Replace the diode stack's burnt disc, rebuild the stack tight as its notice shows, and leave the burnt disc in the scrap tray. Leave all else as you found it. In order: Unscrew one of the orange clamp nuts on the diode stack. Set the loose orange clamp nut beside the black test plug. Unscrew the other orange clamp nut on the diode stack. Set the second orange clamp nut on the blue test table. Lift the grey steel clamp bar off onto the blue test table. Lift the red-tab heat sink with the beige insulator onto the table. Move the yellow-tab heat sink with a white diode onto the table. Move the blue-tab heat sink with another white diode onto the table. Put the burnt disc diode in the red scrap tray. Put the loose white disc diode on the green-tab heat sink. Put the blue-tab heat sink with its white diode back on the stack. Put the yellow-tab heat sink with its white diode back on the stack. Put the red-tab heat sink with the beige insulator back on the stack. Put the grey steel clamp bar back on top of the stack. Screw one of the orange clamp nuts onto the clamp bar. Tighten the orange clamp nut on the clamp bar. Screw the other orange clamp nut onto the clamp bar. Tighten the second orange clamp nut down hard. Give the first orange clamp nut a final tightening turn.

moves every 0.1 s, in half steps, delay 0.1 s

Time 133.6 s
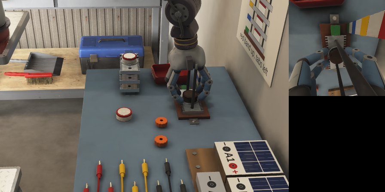C533 R533645474513599501599487507042t518471646i518529646m482529647r482472646e467509489

Rt500502500i500497500m500496499r500503500
Ri500500501m500499500r500500501
Rt500505500i500496500m500496500r500504500
Ri500495500m500496500r500505500
Rt500505500i500495500m500496500r500505500
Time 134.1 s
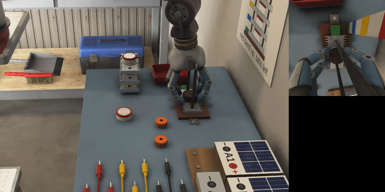C533 R533645474513599501599487507035t518474646i518526647m482525646r482475647e467509489

Rt500505500i500495500m500496500r500505500
Rt500505500i500495500m500496500r500505500
Rt501500500i500499500m500500501r500501500
Rt500506497i500490496m500491497r500510496
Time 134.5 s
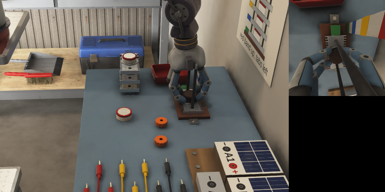C533 R533645474513599501599487507025t518480647i518521647m482522647r482479647e467509489

Rt500512495i500481492m500481493r500519492
Rt500517493i500475489m500475489r500526489
R500496500m500477490r500524490
R500478500i500478491
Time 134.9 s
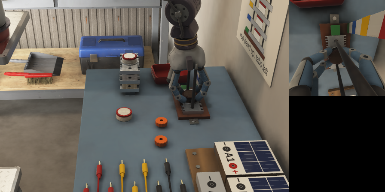C533 R533645474513599501599487507021t519482646i518519646m482519646r482481646e467509489

R500454500
R500434500
R500424500
R500420500
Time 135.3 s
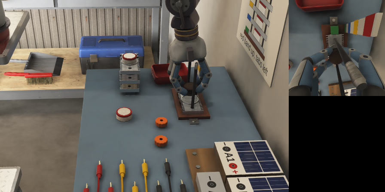C533 R533637474513599501599487507020t519482646i518518645m482519645r482481646e463504490

R500418500
R500418500
R500420500
R499428503
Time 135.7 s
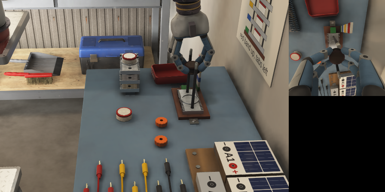C533 R533620474513599501599487507020t519482646i518518645m482519645r482481646e456495492

R498438510500498500500
R493456534
R489476562500496500500
R483498587500496500500
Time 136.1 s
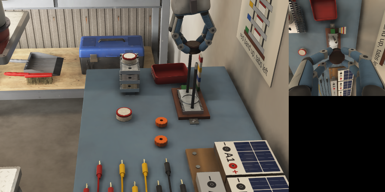C533 R533607477513599501599487507020t519483645i518518645m482519645r482481646e450489495

R479516599501496502500
R479534604501496502500
R481550599500494500500i501478491m501478490r501524489
R481566588500494500500i501478491m501478490r501524489
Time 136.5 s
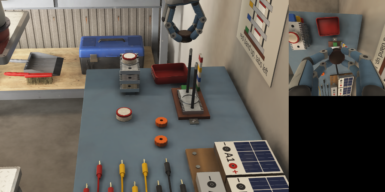C533 R529610497513599501599487510020t519483645i518518645m482519645r482481646e448487504

R484580575502494499500i501478491m501478491r501524489
R490590555t499514494i501478491m501478491r501524489
R494594536500496500500i501478491m501478491r501524489
R497578517i501478491m501478491r501524489
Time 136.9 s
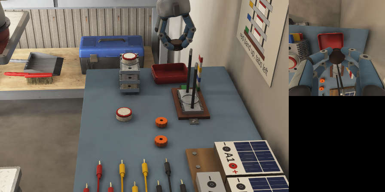C533 R525626513513599502598487514019t519482646i518518645m482519645r482481646e455492511

R498554505i501478491m501478491r501524489
R500526500i501478491m501478491r501524490
Ri501479491m501478491r501524490
R500500500i502479491m502478491r502524490
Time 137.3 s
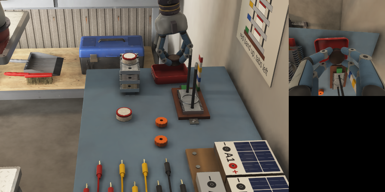C533 R525638515513599502598487515019t519482645i518518645m482519645r482481646e462499513

Ri502479491m502478491r502524489
R499502498i502479491m502478491r502524489
R497516499i502479491m502478491r502524489
R495532498i502479491m502478491r502524489
R496542500500498500500i502479491m502478491r502524489
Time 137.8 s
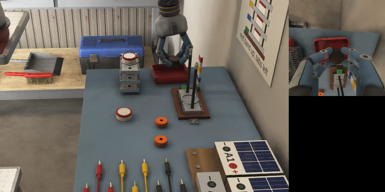C533 R525640515513599502598487515020t519482645i518518645m482519645r482481646e462500512

R497542499i502479491m502478491r502524489
R500536500i502479492m502478491r502524490
R500526500i502479492m502478491r502524490
R500512500t498514494i502479491m502478491r502524489
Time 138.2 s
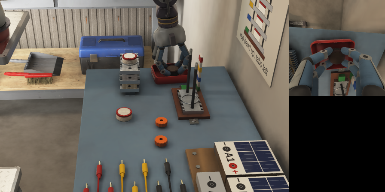C533 R524648515513599502598487516020t519482645i518518645m482519645r482481646e467505512

Ri502478491m502478491r502524489
Ri502478492m502478491r502524490
Ri502478492m502478491r502524490
Rt499510496i502484494m502483494r502518493
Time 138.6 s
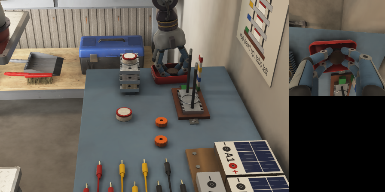C533 R524650515513599502598487516020t518483645i518518646m482519646r482481646e467506512

Rt500504499i501494498m501494498r501506498
Rt500499500i500500499m500500499r500499500
Ri500501500m500501500
R500502500t500499500
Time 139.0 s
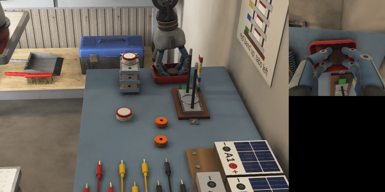C533 R524650515513599502598487516023t519481646i518520646m482521646r482480646e467506512

Ri500500499r500499500
R500498500t500497500i500502500m500502500r500497500
R500478500t500492500i500507500m500506500r500493500
R499456498t499491500i500508500m500508500r500492500
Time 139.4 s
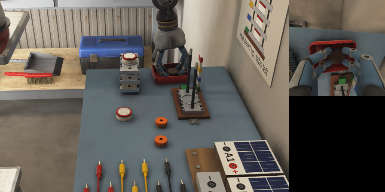C533 R524649515513599502598487516027t519479646i518522646m482523646r482478646e467506512

R494428492500502500500t500494500i500506500m500505500r500495500
R486416480i500502500
R472416458500502500500t500500501
R458432438501504502500
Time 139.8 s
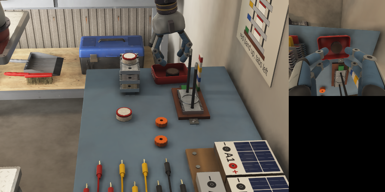C533 R522634512513599502598487515041t519471646i518528646m482528646r482472646e460497511

R448452420501504502500
R442472412500504500500
R440490407500504500500i500500501
R438500407
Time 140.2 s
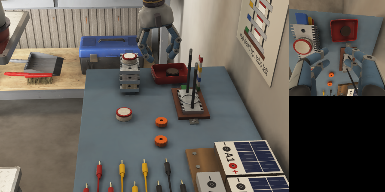C533 R511625495513599502598486512040t518472647i518528646m482528646r482472646e449487503

R441512408498504501500
R439520409498504501500
R441530410
R443538414500504500500
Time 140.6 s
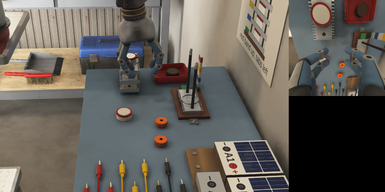C533 R499628476513599502599487510040t518472647i518528647m482528646r482472646e443485492

R451550426
R458556438498504501500
R474552461
R487538482
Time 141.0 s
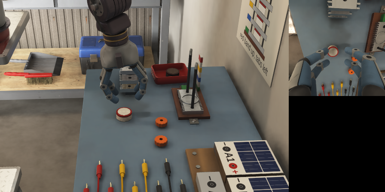C533 R489638461513599501599487507040t518472647i518528647m482528646r482472646e444489480

R498520495
hold
R500500500
hold
R498504501
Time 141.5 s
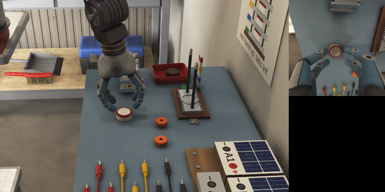C533 R488642460513599501599487507040t518472647i518528647m482528646r482472646e447493477

R498520501
R498538501
R500542500
R500534500
